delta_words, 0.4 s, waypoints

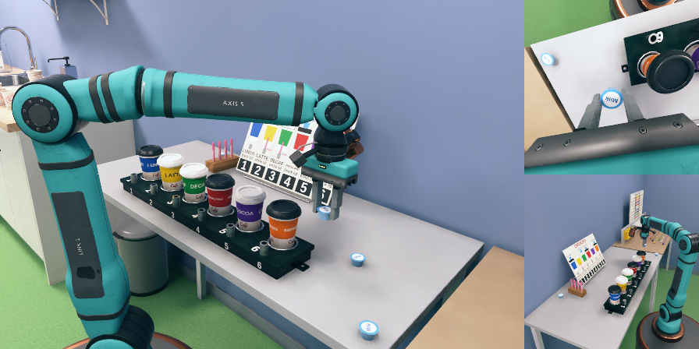R 146 402 799, 1 100 0, -72 1 70, 36. Base. Camera 572, 1 37 93, 100 -2 0

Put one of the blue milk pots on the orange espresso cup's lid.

R left 76 up 22 away 66 tipaway 0 close 4 B500500500
